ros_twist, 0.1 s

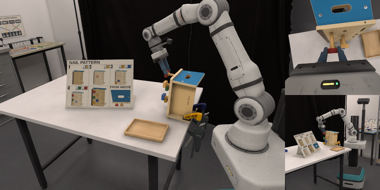R 339 -398 221, -38 21 -90, 49 87 -1, 32. Base. Camera 493 645 570, -1 -91 -43, -100 3 -4

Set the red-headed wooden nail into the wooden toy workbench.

twist: {linear: {x: -0.022, y: 0.016, z: -0.001}, angular: {x: 0.00, y: 0.00, z: 0.00}}
gripper: {position: 0.022}
cmd_vel: {linear: {x: 0.000, y: 0.000}, angular: {z: 0.00}}
